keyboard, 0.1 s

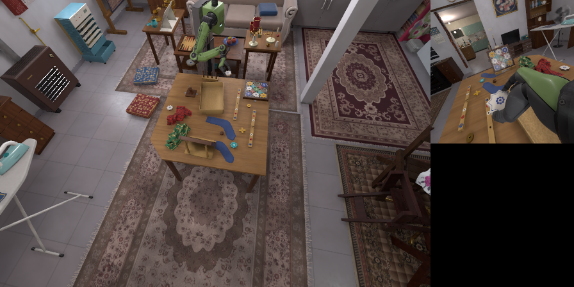R 85 1171 1438, 56 64 -53, -69 1 -72, 32, tips 15 15 124, 15 80 126, 6 45 63, -10 43 56. Base. Camera 1482, -2 87 49, 100 3 0

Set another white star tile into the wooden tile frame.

> d1 x15 B 27 1 3.3
